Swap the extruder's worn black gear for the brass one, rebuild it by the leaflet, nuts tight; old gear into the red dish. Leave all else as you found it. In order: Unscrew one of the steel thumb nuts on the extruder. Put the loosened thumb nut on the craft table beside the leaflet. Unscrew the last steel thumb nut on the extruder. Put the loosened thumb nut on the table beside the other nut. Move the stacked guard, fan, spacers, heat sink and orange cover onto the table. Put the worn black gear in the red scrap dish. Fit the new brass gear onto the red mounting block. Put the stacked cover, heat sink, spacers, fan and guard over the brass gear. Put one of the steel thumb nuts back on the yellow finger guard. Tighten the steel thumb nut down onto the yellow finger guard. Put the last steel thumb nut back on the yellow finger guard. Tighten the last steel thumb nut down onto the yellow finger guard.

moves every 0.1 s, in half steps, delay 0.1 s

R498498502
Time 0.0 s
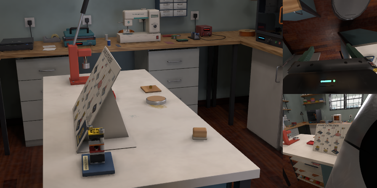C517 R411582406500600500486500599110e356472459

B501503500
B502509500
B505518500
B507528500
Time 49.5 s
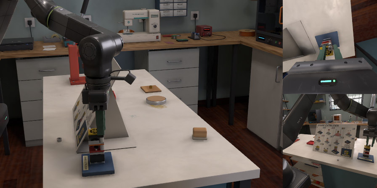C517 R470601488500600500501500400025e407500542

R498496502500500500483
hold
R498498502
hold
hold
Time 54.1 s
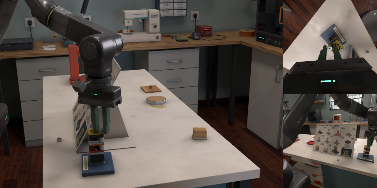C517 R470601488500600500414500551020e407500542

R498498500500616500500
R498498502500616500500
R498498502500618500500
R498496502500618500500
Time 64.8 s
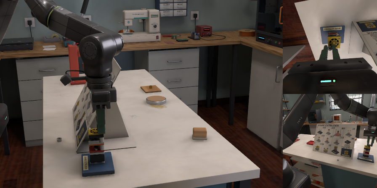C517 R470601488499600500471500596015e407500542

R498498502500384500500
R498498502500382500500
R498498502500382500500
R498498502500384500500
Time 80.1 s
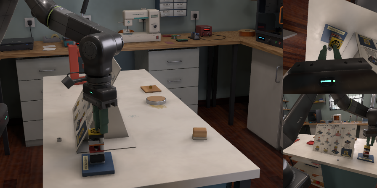C517 R470601488500600500453500589021e407500542

R498498502500616500500
R498498502500616500500
R498498502500616498500
R498498502500616498500
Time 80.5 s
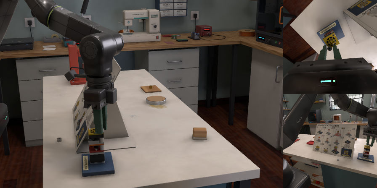C517 R470601488499600500539500592021e407500542

R498496502500616500500
R498498502500616500500
R498498502500616500500
R498498500500616500500
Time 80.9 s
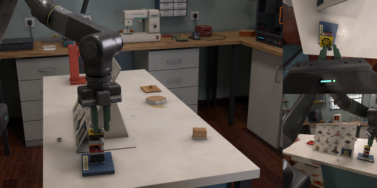C517 R470601489500600500596500528021e407500542

R498498500500616500500
R498498502500618498500
R498496502500618498500
R498496502500616500500
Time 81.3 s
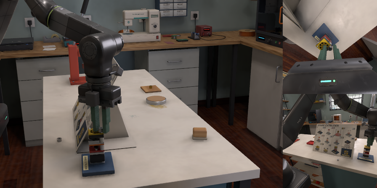C517 R470601488500600500582500443021e407500542

R498498502500608500489
R498500502500570500500
R498498502500528500500
hold
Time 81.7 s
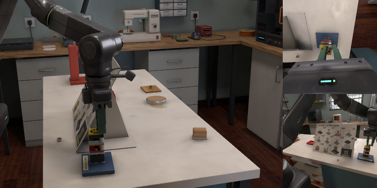C517 R470601488500600500522500403021e407500542

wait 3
R498498502500500500495
hold
hold
R498498502500450500500
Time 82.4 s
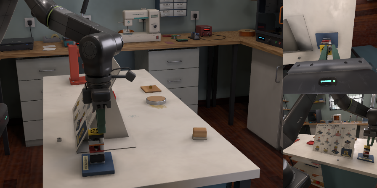C517 R470601488500600500519500402014e407500542

R498498502500402500500
R498498502500386500500
R498498502500384500500
R498498502500382500500
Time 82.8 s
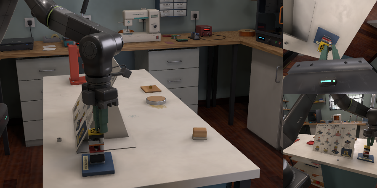C517 R470601488500600500570500429014e407500542

R498498502500382500500
R498498502500384500500
R498498502500384500500
R498498502500382500500
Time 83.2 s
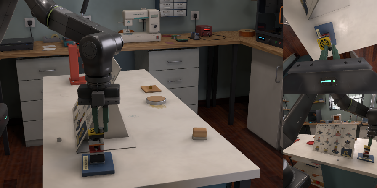C517 R470601488500600500599500510014e407500542

R498498502500382500500
R498498502500384500500
R498498502500384500500
R498498502500382500500
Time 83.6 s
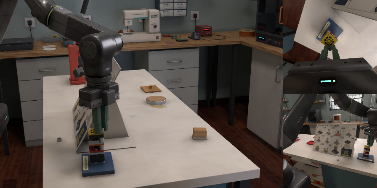C517 R470601488500600500554500584014e407500542

R498498502500382500500
R498498502500384500500
R498498502500384500500
R498498502500382500500
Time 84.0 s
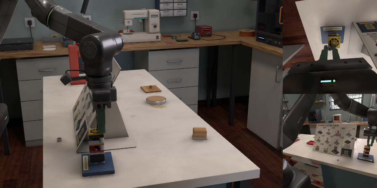C517 R470601488499600500469500595014e407500542

R498496502500382500500
R498496502500384498500
R498498502500384498500
R498498502500382500500
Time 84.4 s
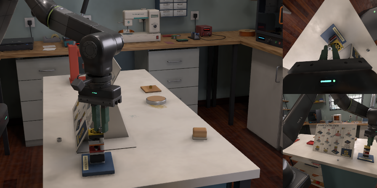C517 R470600488500600500406500535014e407500542

R498498502500382500500
R498498502500384500500
R498496502500392500500
R498496502500432500500
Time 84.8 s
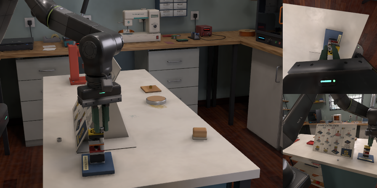C517 R470600488500600500414500449014e407500542

R498496502500476498500
R498496502
hold
hold
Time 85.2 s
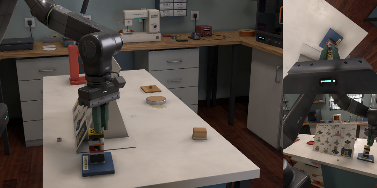C517 R470600488500600500433500425014e406499542

R496478502500502500490
R492460508500508500500
R471466529500534500500
R445484553500562500500
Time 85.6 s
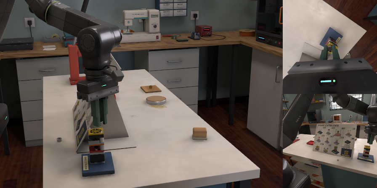C517 R469595490500600500429500430014e405497543

R431492569500580500500
R424494574500590502500
R422498574500594502500
R422500574500594500500
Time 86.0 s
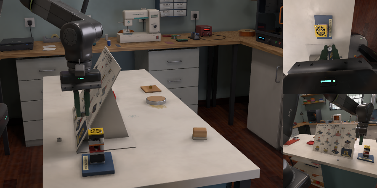C517 R453594504500600500401500485014e394486552

R422500576500592500500
R422504574502592500500
R433528565502592500500
R448558550500590502500
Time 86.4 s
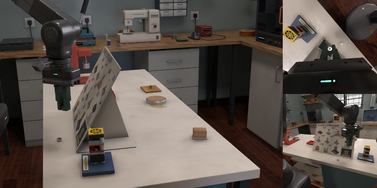C517 R437595520500600500415501553014e382477561

R470584531500574502500
R487596513500558500500
R496598504500546500500
R498588500500538498500
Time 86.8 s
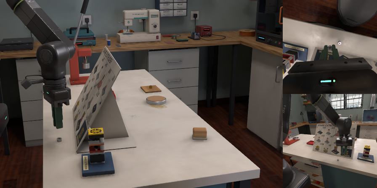C517 R431614526499600500453500588014e388480561

R500566500500526498500
R498542502500514500500
R498524502
R498512502
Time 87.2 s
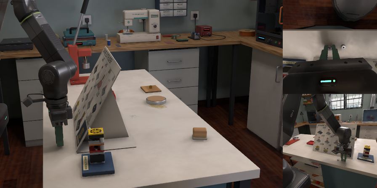C517 R431628526499600500469500595014e399488556

R498504502
hold
hold
R498498500500500498511
hold
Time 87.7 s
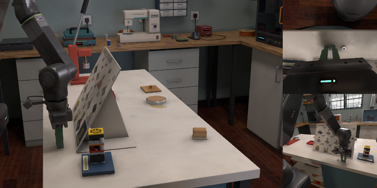C517 R431629526499600500469500595014e400489556

R498498502500500500500
hold
hold
hold
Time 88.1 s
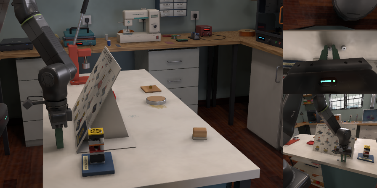C517 R431629526500600500469500595014e400489556

hold
hold
hold
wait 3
R498478500
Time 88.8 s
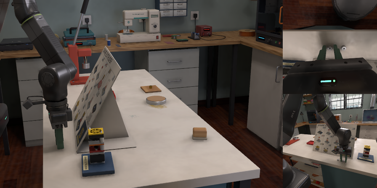C517 R431629526500600500469500595025e400489556

R498452500
R498426502
R500408502
R502400498
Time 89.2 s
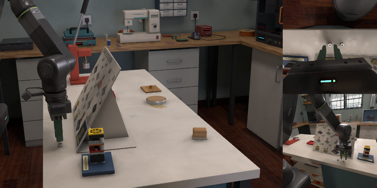C517 R431620526500600500469500595025e393483558

R508402492500502500537
R527422471500504500500
R548444450500508500500
R563472435500510502500
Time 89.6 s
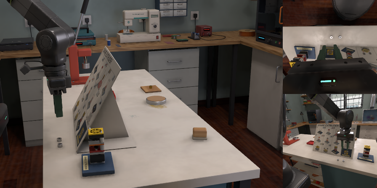C517 R434599523500600500470500595025e381476562

R569492431500510502500
R571502429500510500500
R569500429500510498500
R565498431500510498500
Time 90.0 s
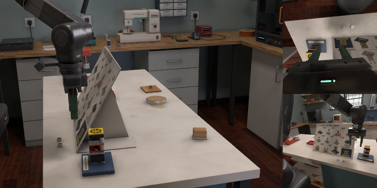C517 R449596508499600500478500597062e391483554

R561498439498510500500
R546500454
R529500471498504498500
R515498483
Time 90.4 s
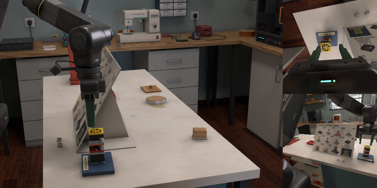C517 R463596494499600500484500599062e401493546

R506496492
R502498498500500500500
hold
hold
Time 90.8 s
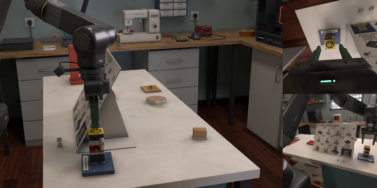C517 R465596492500600500485500599062e402495545

hold
R498514502500500500491
R500534502
R500544500
R500544500
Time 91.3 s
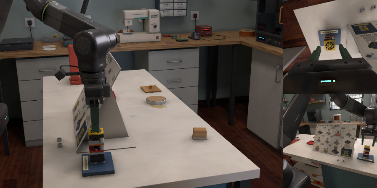C517 R465600492499600500485500599062e404496544

R498540502
R498530502
R498518502
R498510502
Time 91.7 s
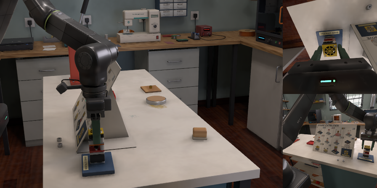C517 R466609491499600500485500599053e407500542

hold
hold
R498498502500500498481
hold
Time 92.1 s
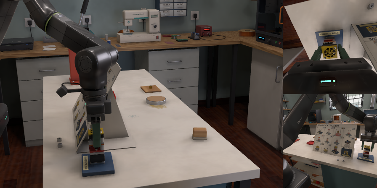C517 R466610492499600500485500599053e408500542

hold
hold
hold
hold
R498482502
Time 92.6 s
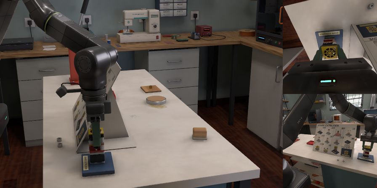C517 R466610492500600500485500599041e407500542

R498466502500500500490
R498458502
R498460502
R498462500
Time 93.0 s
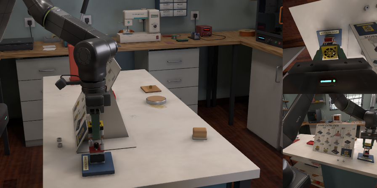C517 R466604492500600500485500599041e405498543

R498468502
R498478502
R498486502
hold
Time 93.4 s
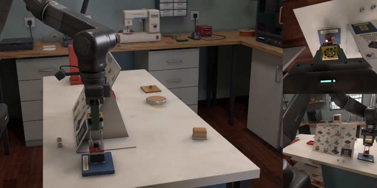C517 R466598492500600500485500599041e403496544

hold
hold
R484492509
R467486516
R447486525
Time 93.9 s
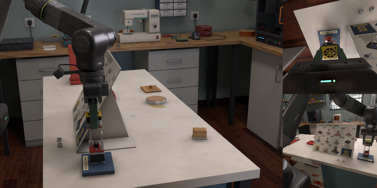C517 R463597493500600500485500599041e402494545

R432492535
R424494540
R420498540
R422512538
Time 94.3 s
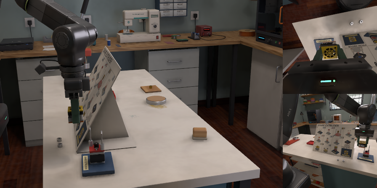C517 R449596500500600500485500599041e393486550

R430530535
R453554526
R473574515
R490586506
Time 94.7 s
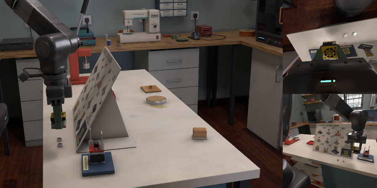C517 R436605506500600500485500599041e387481553

R496584502
R498570502
R498556502
R498540502
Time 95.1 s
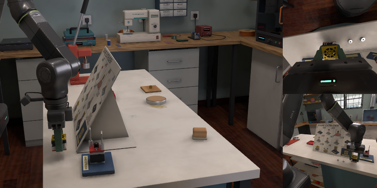C517 R436622507500600500485499599041e396489547

R498528502
R498518502
R498512502
hold
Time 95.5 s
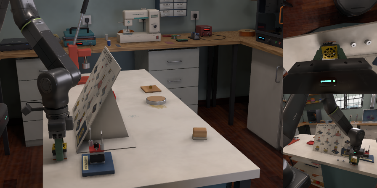C517 R436629507500600500485500599041e401493545

hold
hold
R500498502500500500513
hold
hold
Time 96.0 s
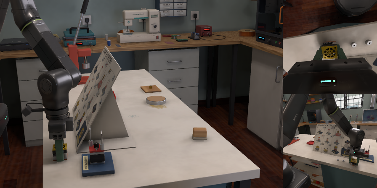C517 R436629507500600500485500599041e401493545

hold
hold
R498500500
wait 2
R498498502
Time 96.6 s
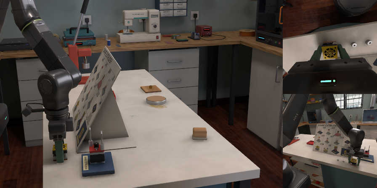C517 R436629507500600500485500599054e401494545

R498494502
R498478502
R498456502
R498430502
R498410500
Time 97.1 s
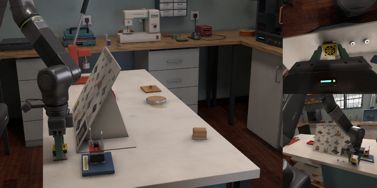C517 R436624507500600500485500599054e398491546

R500402500500502500500
R508404496500508500486
R533420486500526500500
R557440473500544500500
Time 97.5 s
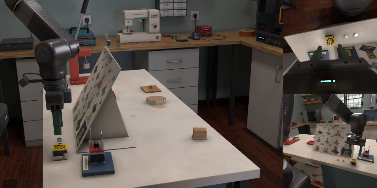C517 R437604506500600500488500599054e388482552

R576468464500556502500
R582490458500562500500
R580500460500562498500
R572500465500556498500
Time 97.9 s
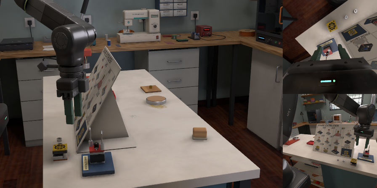C517 R452596498499600500528500596054e394487549

R553498475498540500500
R533498486498526500500
R516500493500514498500
R506502496500508498500
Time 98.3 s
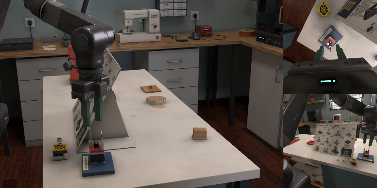C517 R464596492499600500557500582040e402494545

hold
hold
hold
R498518502500498500483
R498540502
